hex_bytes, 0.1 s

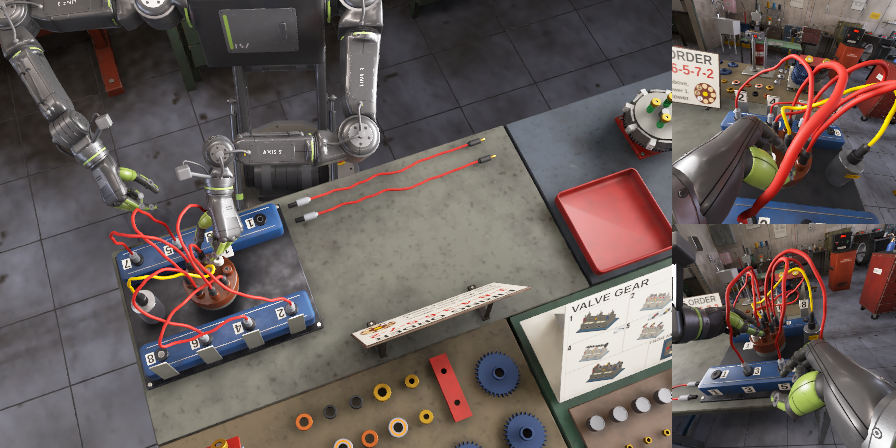R -405 1308 627, 71 70 2, 4 -1 -100, 12, tips 15 27 125, 15 66 125, 6 43 74, -10 40 66, -21 39 59. L -285 1308 496, -53 72 -44, -65 -2 76, 8, tips 14 -31 124, 16 -63 126, 7 -45 64, -10 -43 56, -22 -41 51. Base. Camera 1458, 0 92 40, 100 0 0

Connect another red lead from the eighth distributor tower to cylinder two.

800800800800800800DED800800800800800800800800800800800800800800800800800800800800800E117F27EB80D8008008007F380483E80180682F80C81082D800800800
